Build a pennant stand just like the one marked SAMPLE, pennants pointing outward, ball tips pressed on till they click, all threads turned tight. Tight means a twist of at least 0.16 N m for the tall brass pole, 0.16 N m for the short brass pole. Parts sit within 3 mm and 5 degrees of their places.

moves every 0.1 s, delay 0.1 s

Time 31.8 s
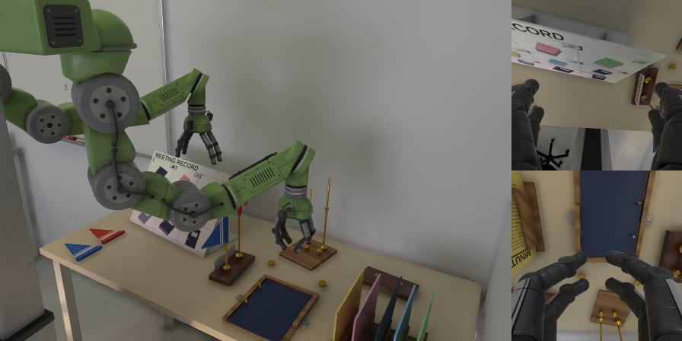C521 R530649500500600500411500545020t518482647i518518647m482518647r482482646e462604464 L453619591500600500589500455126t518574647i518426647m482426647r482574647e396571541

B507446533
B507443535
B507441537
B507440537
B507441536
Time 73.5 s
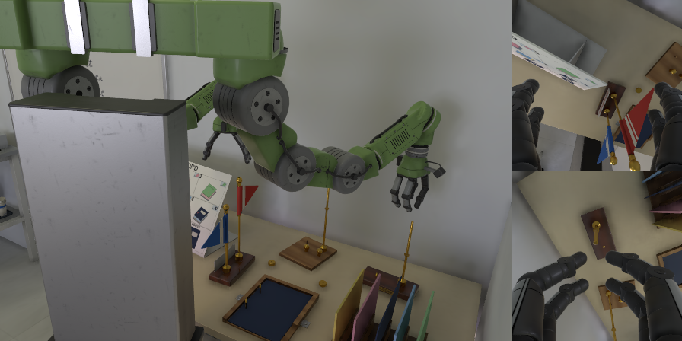C521 R612627523500600500420500441020t518482646i518518647m482518647r482482646e550587482 L477619591500600500599500483126t518574647i518426647m482426647r482574647e437571526

R495482504
R496490501e500489503 Le501500501
hold
R498498499
hold
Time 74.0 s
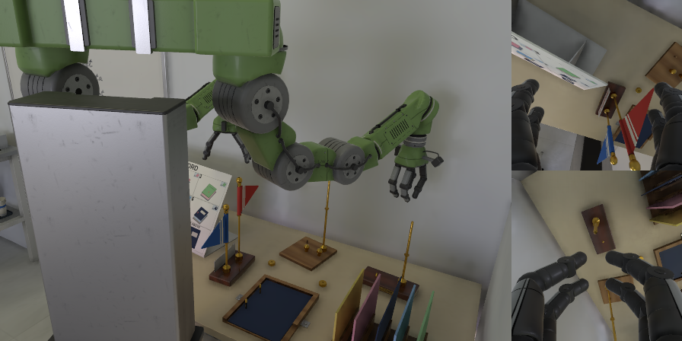C521 R611622525500600500420500441020t518482646i518518647m482518647r482482646e550582483 L477619591500600500599500483126t518574647i518426647m482426647r482574647e437571526

hold
R498496500
R497491501
R495484503
R493477506
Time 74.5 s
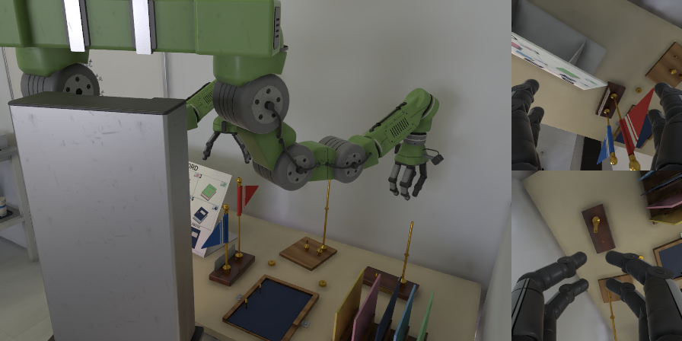C521 R611619525500600500420500441020t518482646i518518647m482518647r482482646e550581483 L477619591500600500599500483126t518574647i518426647m482426647r482574647e437571526

R493478505
R495482504
R497490501
R498495500
hold
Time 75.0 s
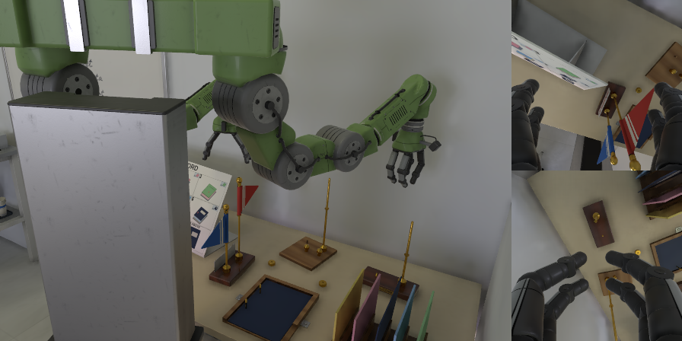C521 R609611528500600500420500441020t518482646i518518647m482518647r482482646e549574485 L477619591500600500599500483126t518574647i518426647m482426647r482574647e437571526

hold
R497494500
R496488502
R494481504
R493477505
R494479505
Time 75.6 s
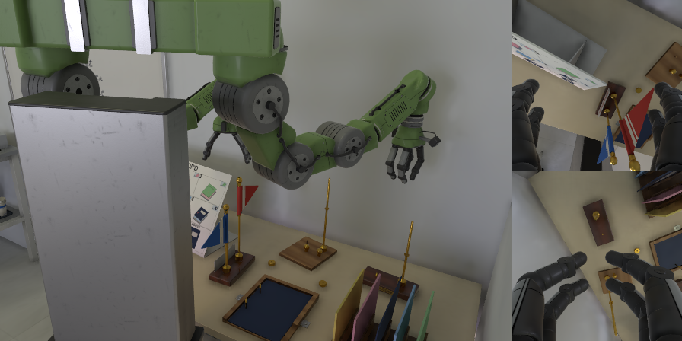C521 R608608529500600500420500441020t518482646i518518647m482518647r482482646e549571485 L477619591500600500599500483126t518574647i518426647m482426647r482574647e437571526

R495485503
R497492501e497477500
hold
hold
hold
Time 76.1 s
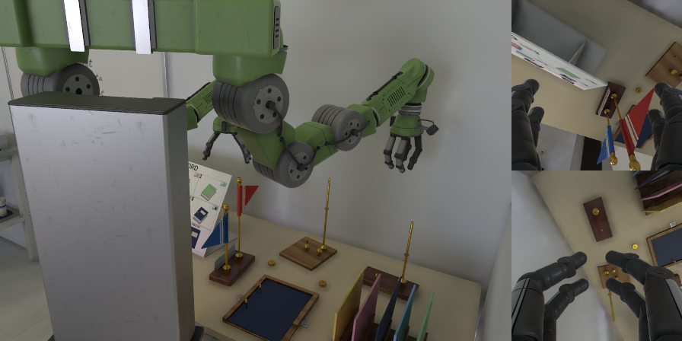C521 R606601531500600500420500441020t518482646i518518647m482518647r482482646e548562486 L477619591500600500599500483126t518574647i518426647m482426647r482574647e437571526

R500506496
R502516494e501509498
R505531489e501518495
R508542485500499500500
R510549483
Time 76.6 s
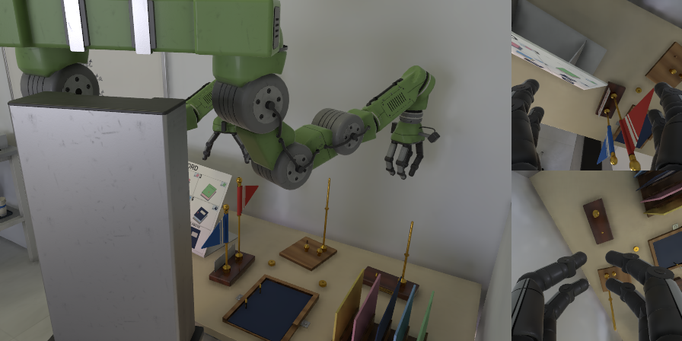C521 R608608529500600500420500441020t518482646i518518647m482518647r482482646e548565484 L477619591500600500599500483126t518574647i518426647m482426647r482574647e437571526

R510546484
R507537488500500499500
R504524492
R501510496
R498502498
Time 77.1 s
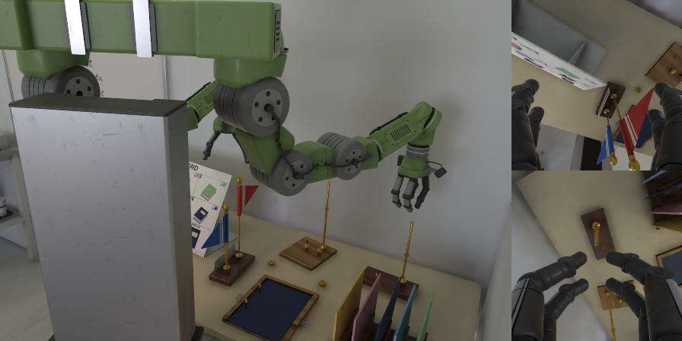C521 R613629523499600500420499440020t518482646i518518647m482518647r482482646e549578481 L477619591500600500599500483126t518574647i518426647m482426647r482574647e437572526

hold
hold
R499506498
R499514498
R499522498
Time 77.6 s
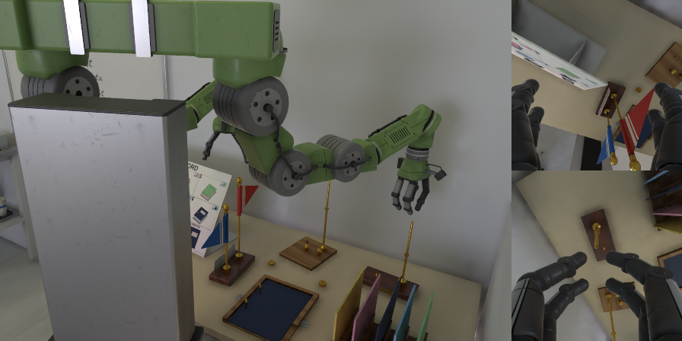C521 R613631522500600500420500440020t518482646i518518647m482518647r482482646e549580480 L477619591500600500599500483126t518574647i518426647m482426647r482574647e437571526

R498524499
R498520499
R498512499
hold
hold
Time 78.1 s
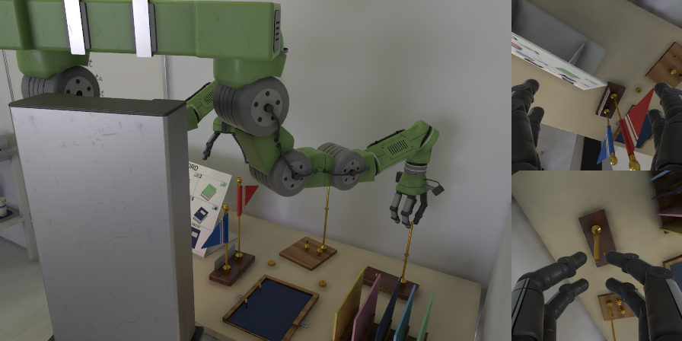C521 R614641522500600500420500440020t518482646i518518647m482518647r482482646e548584480 L477619591500600500599500483126t518574647i518426647m482426647r482574647e437571526

hold
Rt500504500i500494500m500495500r500504500
hold
Rt500504500i500494500m500495500r500504500
Rt500504500i500494500m500495500r500504500
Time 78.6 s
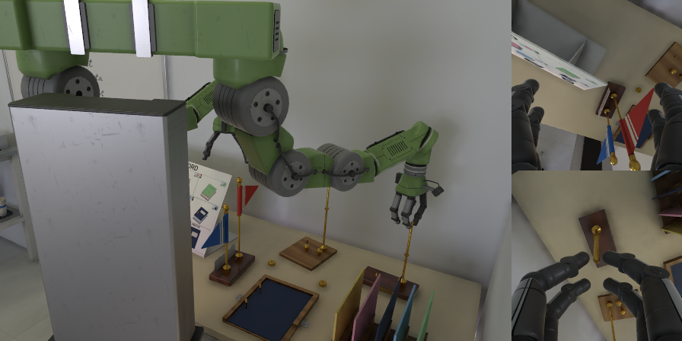C521 R613642522500600500420500440012t518485646i518514647m482515647r482485646e548585480 L477619591500600500599500483126t518574647i518426647m482426647r482574647e437571526

Rt500504500i500494500m500495500r500504500
Rt500504500i500494500m500495500r500504500
Rt500504500i500499499m500495500r500504500
Rt500499500m500495500r500504500
Rt500499500m500495500r500505500
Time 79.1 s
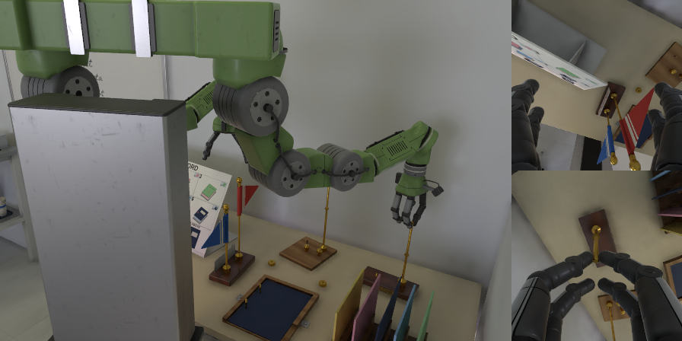C521 R613642522500600500420500440005t518490647i518510648m482508647r482490646e548585480 L477619591500600500599500483126t518574647i518426647m482426647r482574647e437571526

Rm500497500r500505500
Rt500503499i500495498m500496498r500503498
Rt500509496i500487494m500488493r500511494
Rt500514494i500480490m500480489r500518490
Rt500514493i500478489m500479488r500520489
Rm500480489r500519490
hold
Rt500513494
R499498499500503499500
R500499500500508499500
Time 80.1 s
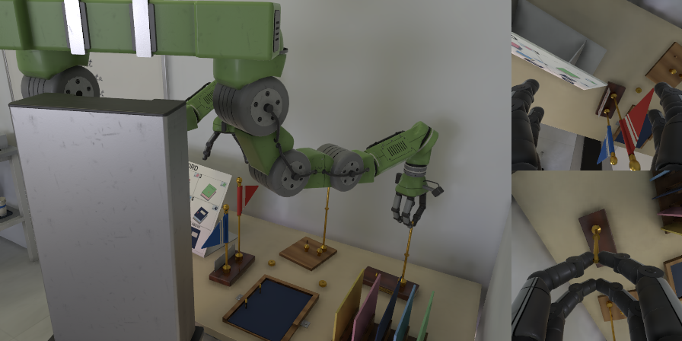C521 R613642522500600500420500440001t518491646i518508646m482504646r482493646e548585480 L477619591500600500599500483126t518574647i518426647m482426647r482574647e437571526

R501498501500516500500
R502498501500523500500
R503498501500528500500
R504498501501531499500t501509496i500486494m500487493r500513494
R504498500501532499500t501510496i500484493m500484492r500515493
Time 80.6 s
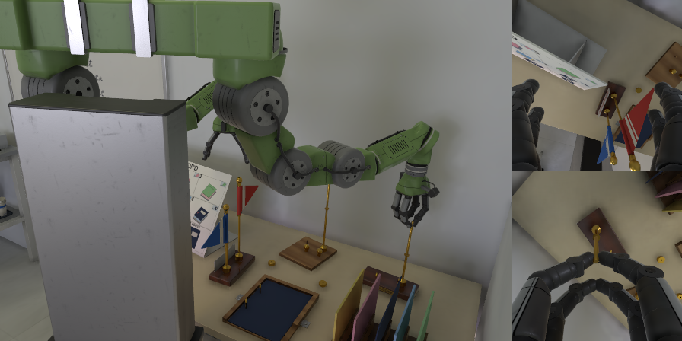C521 R615642523500600500405500468001t518491646i518508646m482504646r482493646e549582481 L477619591500600500599500483126t518574647i518426647m482426647r482574647e437571526

R503498499500532500500t500512495i500481491m500482491r500517492
R504498499500532500500t500513494i500479489m500480489r500519490
R504499498500533500500
R504499497500533499500t501512494i500481491m500483490r500517491
R503498497500532499500t501513493i500480489m500481489r500519490
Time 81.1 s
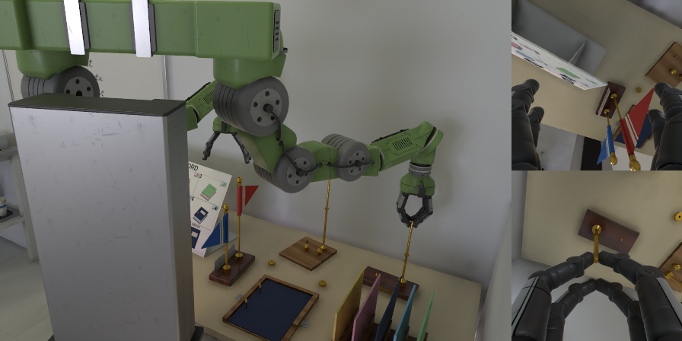C521 R617642523500600500403500525001t518491646i518508646m482504646r482493646e552578481 L477619591500600500599500483126t518574647i518426647m482426647r482574647e437572526

R503498496501532500500
R503499496501533500500t500511495i500483491m500484491r500516492
R502498495500533500500t500507497i500489495m500490495r500510495
R501498495500532500500t500506498i500490496m500491496r500509496
R501498495500532499500i500491496m500492496r500508496e503497499
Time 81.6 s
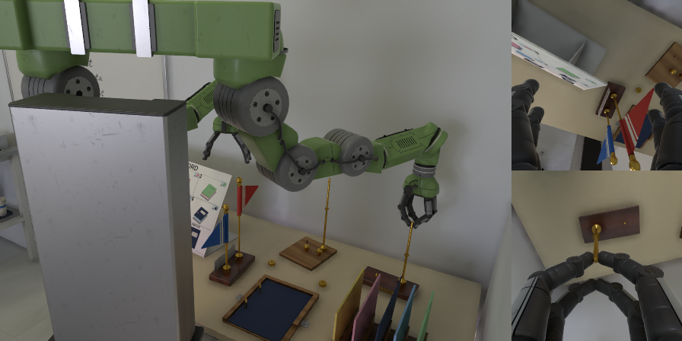C521 R620642522500600500433500575001t518491646i518508646m482504646r482493646e553575481 L477619591500600500599500483126t518574647i518426647m482426647r482574647e437571526

R501499494500532499500t501506497e502499499
R499499494500532500500t501507497i500490496m500490495r500509496e502502499
R498499494501531500500t501506497i500492497m500491496r500508497e501504498 Le501496502
R498499494501526500500e501503498
R497499495500520500500t501508497i500490496m500489495r500511496e501500499
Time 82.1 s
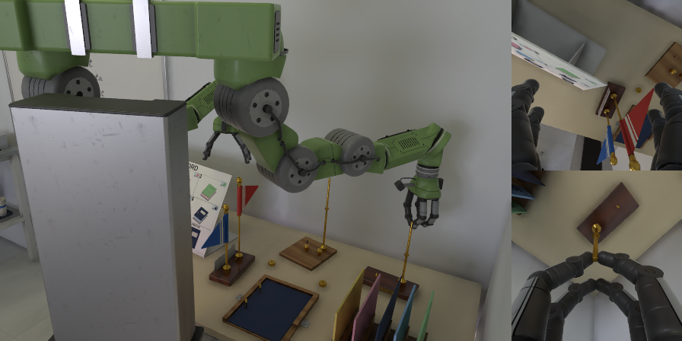C521 R621642519501600500484500599002t518490646i518508646m482504646r482493646e553575480 L477619591500600500599500483126t518574647i518426647m482426647r482574647e437571526

R496499497500513500500t500509496i500488495m500487494r500513494
R496499499500506500500t500511495i500486493m500485492r500515493
R497499500t501512494i500485492m500483491r500517491
Rt501513493i499483491m500481489r500519490
Rt501514493i499482491m500480489
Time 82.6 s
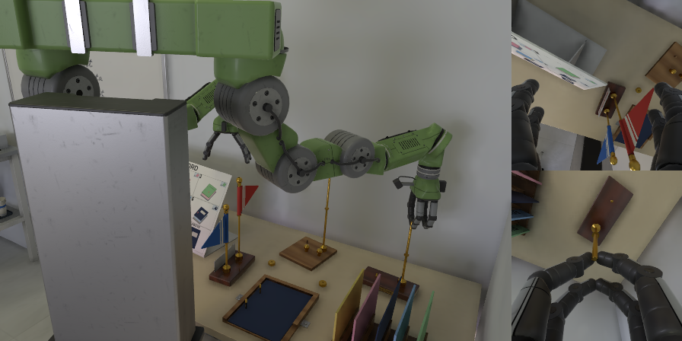C521 R621642518501600500505500600000t518491646i518507645m482504646r482493646e553576479 L477619591500600500599500483126t518574647i518426647m482426647r482574647e437571526

Rt500507497i500491496m500490495r500510495
Rt500499500i500501500m500500501r500500501
Rt500498500m500501500r500499500
Rt500499500i500502500m500502500r500498500
Rt500499500i500502500m500502499r500498499
Rt500498500i500503500m500502500r500498500
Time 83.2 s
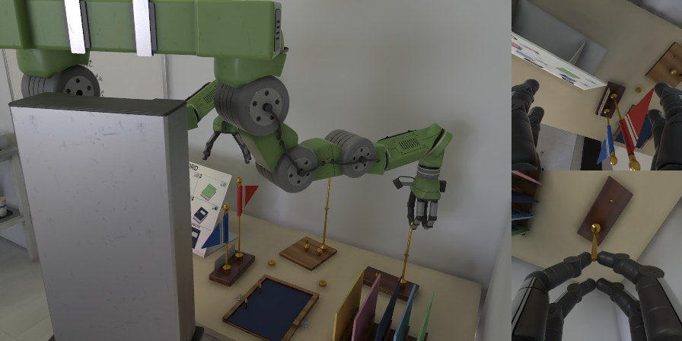C521 R621642518501600500505500600004t518488646i518508646m482506646r482491646e553575479 L477619591500600500599500483126t518574647i518426647m482426647r482574647e437571526

Rt500496499i500506500m500508500r500495500
Rt501495500i500505501r500495501
Ri500504501m500507500
Rt501500501i500503501
Rt500502500r500498500
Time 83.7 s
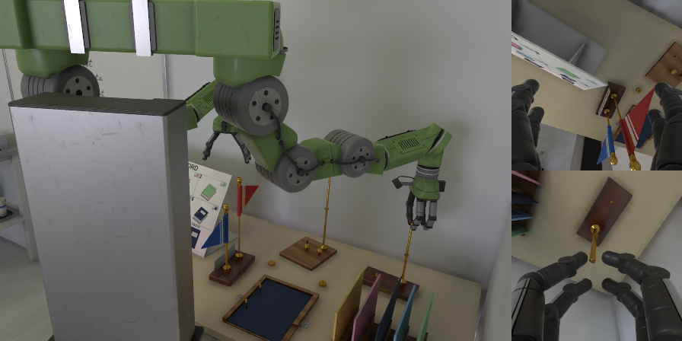C521 R621642518501600500505500600016t518482646i518514646m482514646r482486647e553576479 L477619591500600500599500483126t518574647i518426647m482426647r482574647e437571526

hold
Rr500499500
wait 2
R497499498
R496499497
hold
R498498498
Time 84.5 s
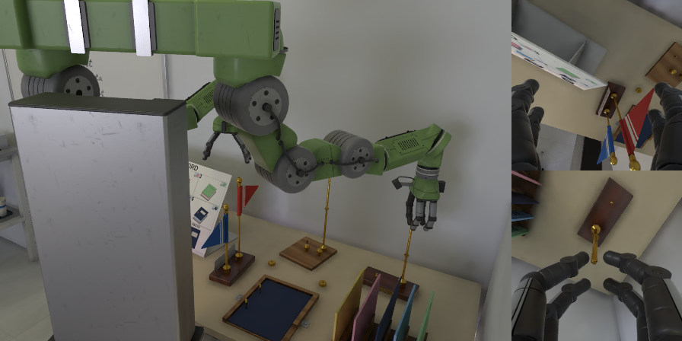C521 R621642518501600500505500600015t518484646i518515647m482515646r482484647e553576479 L477619591500600500599500483126t518574647i518426647m482426647r482574647e437571526

hold
hold
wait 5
R497499499
hold
hold
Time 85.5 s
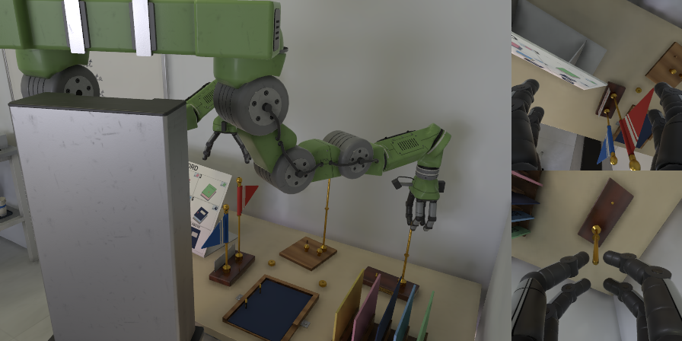C521 R620642518501600500505500600015t518484646i518515647m482515646r482484647e552576479 L477619591500600500599500483126t518574647i518426647m482426647r482574647e437571526

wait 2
Rt500505500i500495500m500496500r500505500
hold
Ri500495500m500496500r500505500
Rt500505500i500495500m500496500r500505500
Rt500500501i500495500m500496500r500505500
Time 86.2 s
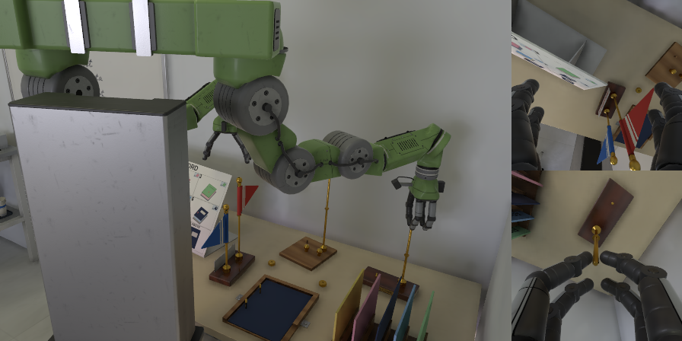C521 R620642518501600500505500600007t518489647i518511647m482512646r482489647e552576479 L477619591500600500599500483126t518574647i518426647m482426647r482574647e437571526

Rt500499500i500495500m500496500r500505500
Ri500500499m500495500r500505499
Rm500495500r500503500
Rt500507498i500492497m500495498r500506497
Rt500510497i500487495m500491495r500510495
Rm500492495
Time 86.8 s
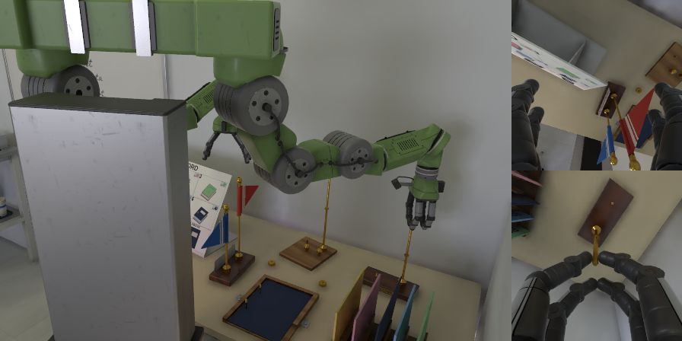C521 R620642518500600500505500600004t518489647i518509646m482507647r482494647e552576479 L477619591500600500599500483126t518574647i518426647m482426647r482574647e437571526

hold
Ri500488495m500491496r500510496
Ri500487495
Rt500508496i500487494r500510495
Rt500509496i500486494m500490495r500511494
Rm500489495
hold
Ri500485493r500512494
Rt500510495m500488494
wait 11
R499498497500507500500
R499498496500514500500
R498498495500522500500
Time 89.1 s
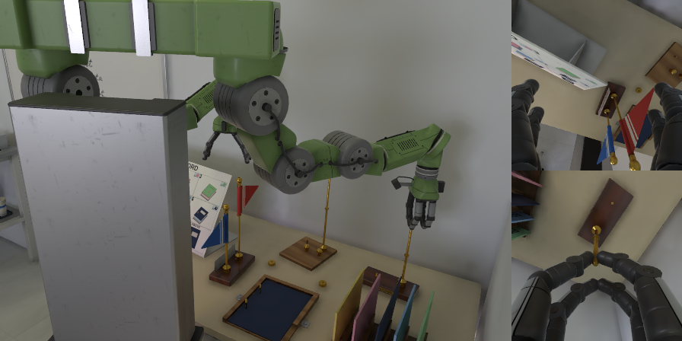C521 R620642518500600500508500600001t519491646i518508647m482507646r482495646e552576479 L477619591500600500599500483126t518574647i518426647m482426647r482574647e437571526

R498498494500528500500t500511495i500482491m500486493r500514493e499500498
R497498493500533499500t500512495i500480490m500484492r500516492e498504498
R496498493500535499500t500514494i500478489m500482491r500518491e497504498
R495499494500535500500t500515493i500477487m500481490r500519489
R495499494501535500500t500514493
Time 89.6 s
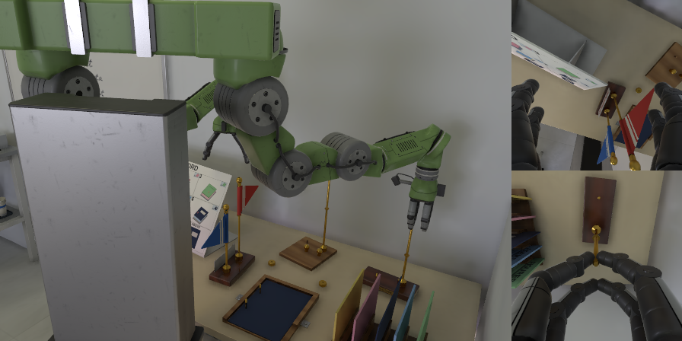C521 R619642515501600500555499583001t518491646i518508647m482506646r482496646e551577477 L477619591500600500599500483126t518574647i518426647m482426647r482574647e437571526

R494499494500535500500e497500498
R493498495500535500500e496503499
R493498496500535500500e496503499
R493499497500536500500
R493499497500536500500
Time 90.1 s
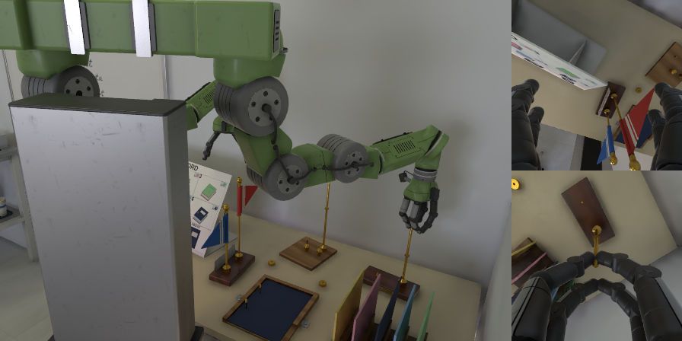C521 R617642514501600500594499535000t518491646i518507646m482506646r482496645e549578476 L477619591500600500599500483126t518574647i518426647m482426647r482574647e437571526

R492499498500535500500e496502500
R492499498500535500500t500512494i500485492e496503500
R493499499500535500500e497501501
R493498501500535500500e498498502
R493499502500536500500e498501502
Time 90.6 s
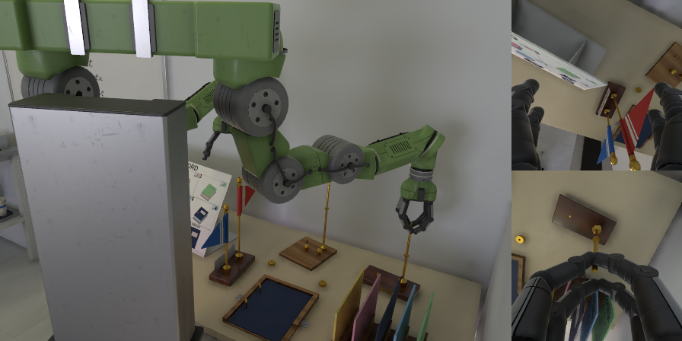C521 R614642513501600500596499472000t518493646i518502644m482506646r482496645e546578475 L477619591500600500599500483126t518574647i518426647m482426647r482574647e437571526

R493499502500535500500i500483491e498502502
R493499503500535500500i500483491
R494499503500529499500
hold
R498499499500504500500
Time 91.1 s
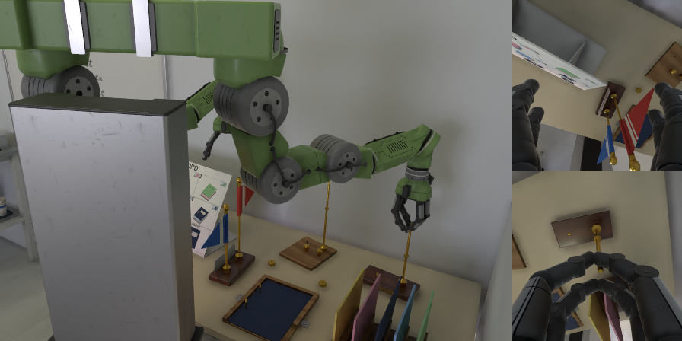C521 R612642515501600499563499423000t518492646i518503644m482506646r482496645e545577475 L477619591500600500599500483126t518574647i518426647m482426647r482574647e437571526

hold
Rt500509495i500489494m500487493r500513493
Rt500503498i500497499m500495498r500505498
Rt500501499i500501500m500498499r500501499
Rt500495500i500509501m500506500r500493500
Rt500489500i500516502m500512501r500486501
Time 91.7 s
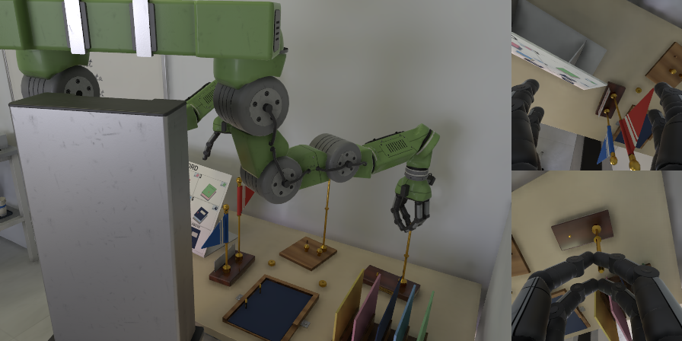C521 R612642515500600499560499420000t518491646i518503645m482507646r482495646e545577475 L477619591500600500599500483126t518574647i518426647m482426647r482574647e437571526

Rt500489500i500517502m500513501r500485501
Ri500515502r500490501
Rt500498500i500507500m500504500
Ri500501500
hold
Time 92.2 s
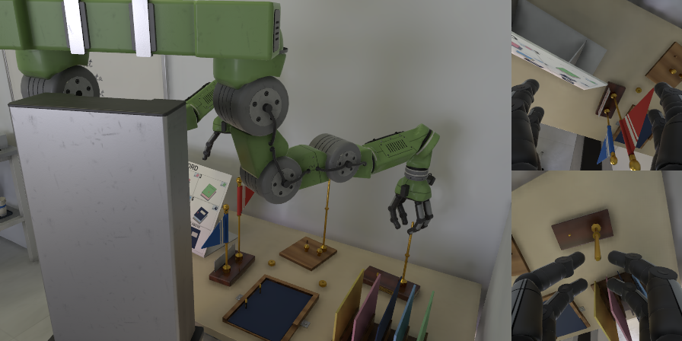C521 R612642515500600499560499420026t518479646i518522647m482520647r482480647e545577475 L477619591500600500599500483126t518574647i518426647m482426647r482574647e437571526

Ri500498500
Rt500501500i500498500m500499500r500501500
Rt500500501i500499500r500502500
R500498499t500501500i500499500r500502499
R502499499501500500500t500505499i500492498m500492498r500508498
R503499498501493500500t500503500i500497500m500498500r500502500e506503501 Le501498501
R502500497500483500500t500505499i500494498m500494498r500506498
R502501496500470500500t500499501i500502501m500502501r500497501
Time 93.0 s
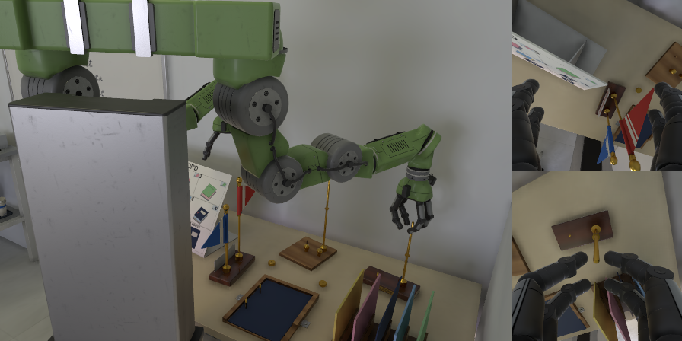C521 R613642515500600500563500422016t518483646i518515646m482515646r482485646e546577475 L477619591500600500599500483126t518574647i518426647m482426647r482574647e437571526

R504502495500458500500r500498501
R506503496500450500500
R507503497500446500500
R507503498500444501500
R507503500500444500500
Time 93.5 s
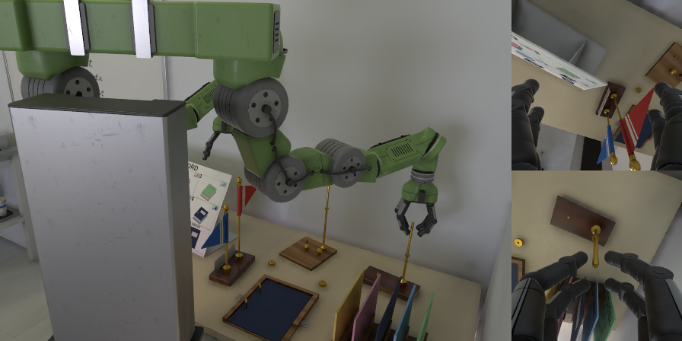C521 R616644513500600500599500486018t518483647i518517646m482517646r482483647e548580475 L477619591500600500599500483126t518574647i518426647m482426647r482574647e437571526

R507503502500443500500
R505503503500444500500
R505502504500444500500
R503503506500444500500
R502503507500443500500
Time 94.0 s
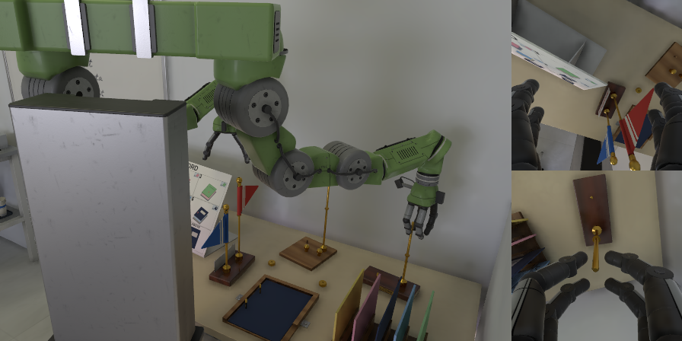C521 R620646515500600500565500576019t518483647i518517646m482517647r482483647e552582477 L477619591500600500599500483126t518574647i518426647m482426647r482574647e437571526

R500503508500443500500
R499503508500444500500
R497503507500444500500
R496502507500444500500
R494501506500444500500
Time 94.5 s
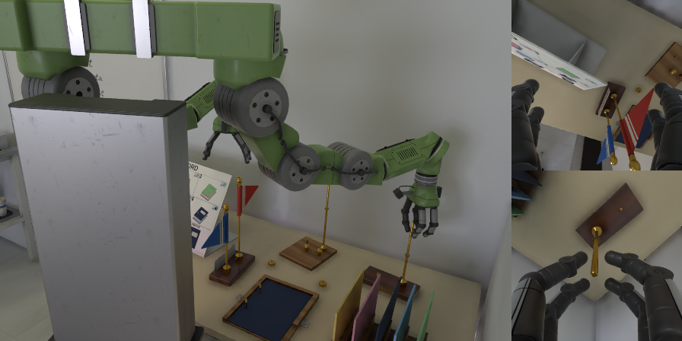C521 R621648519500600499470501595019t518483647i518517646m482517647r482483647e554584480 L477619591500600500599500483126t518574647i518426647m482426647r482574647e437571526

R492500506500444500500
R491500504500443501500
R491499503500443500500
R490499500500444500500
R489499499500446500500
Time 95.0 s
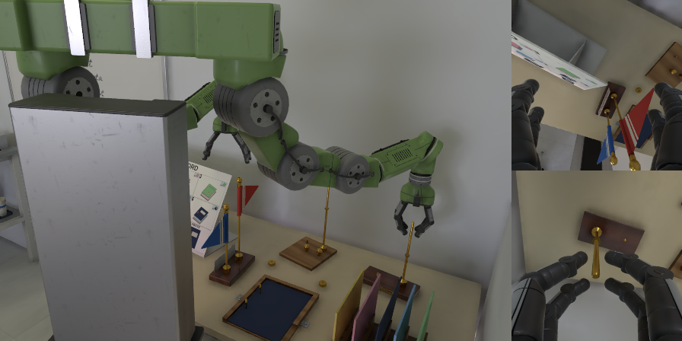C521 R618649522500600500403500525019t518483647i518517646m482517647r482483647e552587481 L477619591500600500599500483126t518574647i518426647m482426647r482574647e437571526

R490498498500448501500
R492499497500456501500
R494499497500467500500
R496499497500480500500
hold
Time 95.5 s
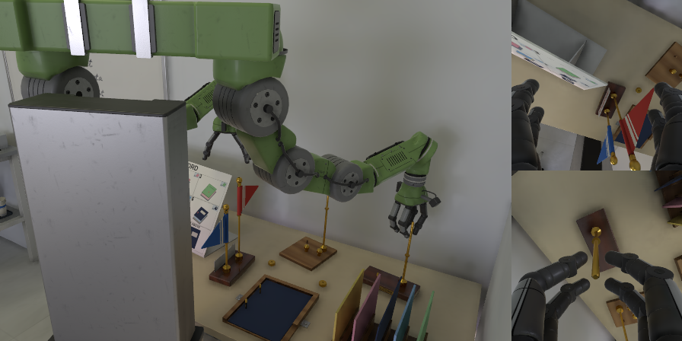C521 R614649522500600500416500446019t518483647i518517646m482517647r482483647e549592480 L477619591500600500599500483126t518574647i518426647m482426647r482574647e437571526

R499498499500498500500
hold
R498499499
R498499499t500502500i500499500m500499500r500501500
Rt500506500i500495500m500495500r500505500
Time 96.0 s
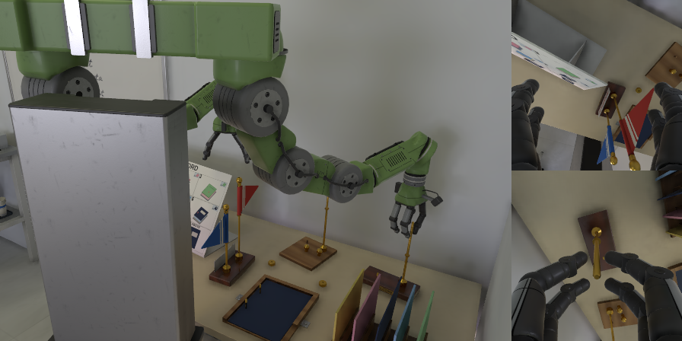C521 R614649521500600500420500439019t518483647i518517646m482517647r482483647e548592480 L477619591500600500599500483126t518574647i518426647m482426647r482574647e437571526

R498498499
Rt500506500i500495500m500495500r500505500
Rt500506500i500495500m500495500r500506500
Rt500506500i500495500m500495500r500505500
Rt500500499i500495500m500495500r500506500
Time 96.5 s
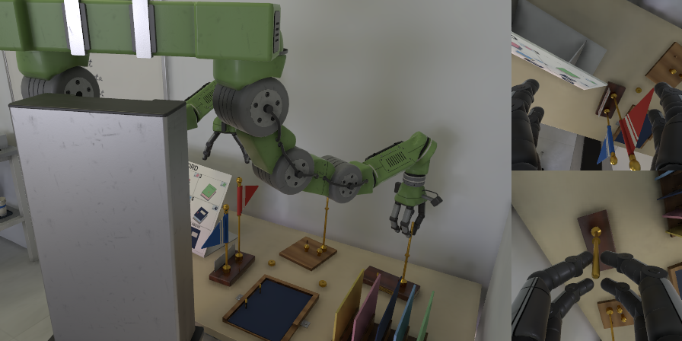C521 R614649521500600500420500439006t518490647i518512647m482511647r482489647e548592480 L477619591500600500599500483126t518574647i518426647m482426647r482574647e437571526

R498499498i500500499m500495500r500505500
Rt500505498i500496499m500498499r500503499
Rt500510497i500493497m500494497r500507496
Rt500512496i500490496m500491495r500509494
Ri500489495r500509495
Rr500508496
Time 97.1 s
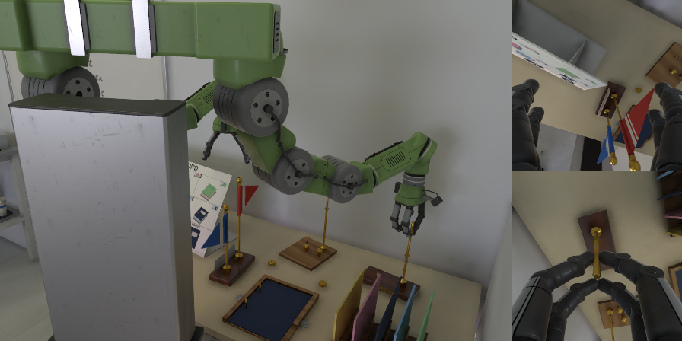C521 R614649521500600500420500439002t518491647i518510647m482507646r482495646e548592480 L477619591500600500599500483126t518574647i518426647m482426647r482574647e437571526

hold
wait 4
R499499500500507500500
R500499500500514500500
R501499500500521500500
R502499500500527500500
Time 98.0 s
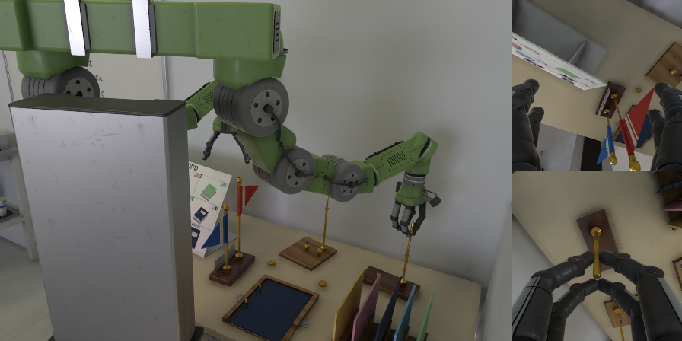C521 R614649522500600500413500450002t518491647i518510647m482506646r482495646e549591480 L477619591500600500599500483126t518574647i518426647m482426647r482574647e437571526

R502499501500531499500
R503499500500533499500
R503499499501534500500
R504498498501535500500
R503498498500534500500
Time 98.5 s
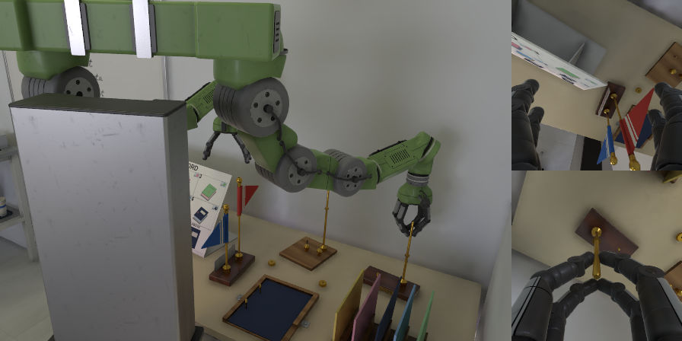C521 R617649522500600500400500505002t518491647i518509646m482506646r482495646e551588481 L477619591500600500599500483126t518574647i518426647m482426647r482574647e437571526

R503499497500534500500
R503499497500534499500
R502498496500534499500
R502498495500534500500
R502499495501534500500
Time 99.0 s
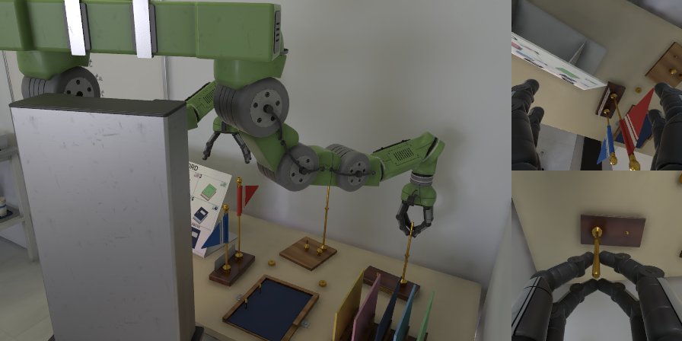C521 R619649521500600500421500561002t518491647i518509646m482506646r482495646e552585481 L477619591500600500599500483126t518574647i518426647m482426647r482574647e437571526

R501499495500534500500
R500499494500534500500
R500498494500534499500
R499498494500534499500
R498499494500534500500
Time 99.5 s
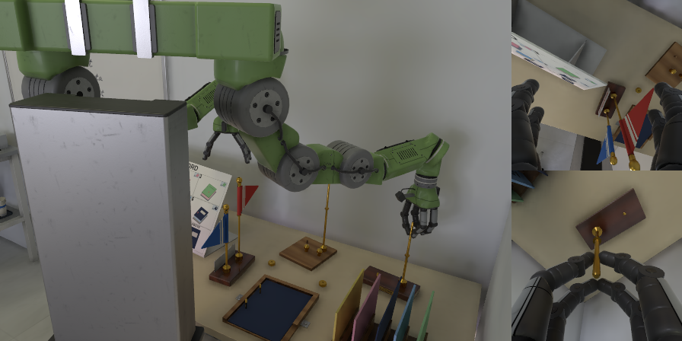C521 R621649519500600500471500596002t518492647i518510647m482506646r482495646e554582480 L477619591500600500599500483126t518574647i518426647m482426647r482574647e437571526

R497499494501534500500
R497498494501533500500
R496498494500531500500i499489495
R496499496500525500500i499489495
R496499497500518500500t501508497i498488495
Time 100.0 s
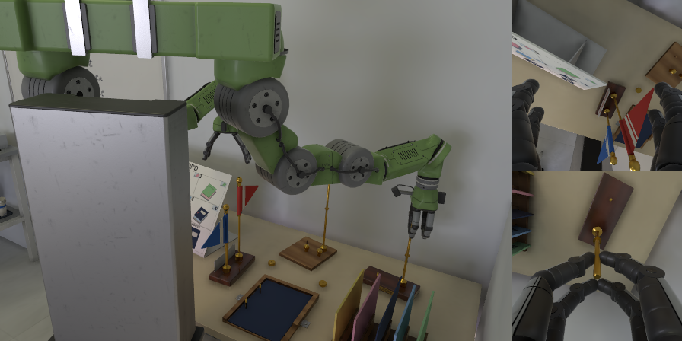C521 R621649516500600500528500596002t517492647i518510647m482506646r482495646e553581478 L477619591500600500599500483126t518574647i518426647m482426647r482574647e437571526

R497498498500509500500i498488495
Ri498488495
Ri498488495
Ri498488495
R497499500500501500500i498488495
R497499499500506500500i498488495
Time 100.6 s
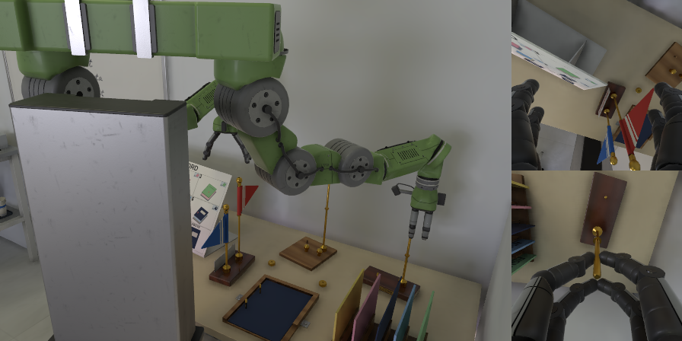C521 R621649516500600500539500592002t517492647i518510647m482506646r482495646e553581478 L477619591500600500599500483126t518574647i518426647m482426647r482574647e437571526

R497499498500513500500i498488495
R496499496501521499500i498488495
R495498496501528499500i498488495
R494498496500532500500i498488495
R494499496500534500500i497488495
